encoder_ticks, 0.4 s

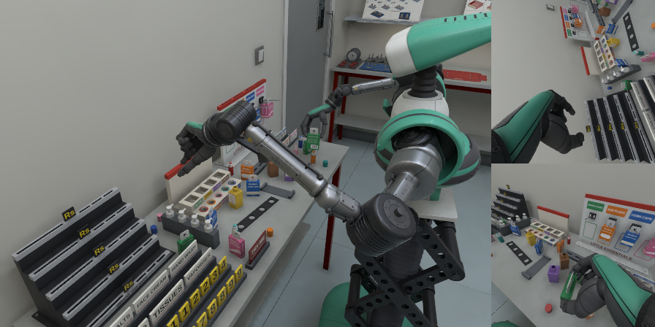R joints 101 111 -112 129 -81 38 -163, 362 -305 996, -4 51 -86, 100 5 -1, 47, tips 16 14 125, 21 76 126, 4 76 126, -12 69 122, -27 71 109. L joints 65 78 -29 90 99 -71 -74, 536 452 1250, 64 27 -72, -38 92 1, 24, tips 15 -20 124, 15 -74 126, 6 -43 74, -10 -40 66, -22 -39 59. Torso joints 315. Base. Camera 149 1079 1675, 30 -81 -51, -94 -33 -3
3201,3308,779,3517,1129,2483,188,47,16,14,125,21,76,126,4,76,126,-12,69,122,-27,71,109,2786,2938,1723,3073,3173,1244,1204,24,15,-20,124,15,-74,126,6,-43,74,-10,-40,66,-22,-39,59,315,0,0,2048

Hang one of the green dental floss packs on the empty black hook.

3168,3235,801,3569,713,2468,768,32,16,27,124,21,69,125,4,73,125,-12,70,122,-27,71,109,2786,2938,1723,3072,3173,1244,1204,24,15,-20,124,15,-74,125,6,-44,74,-10,-40,66,-21,-39,59,315,0,0,2048
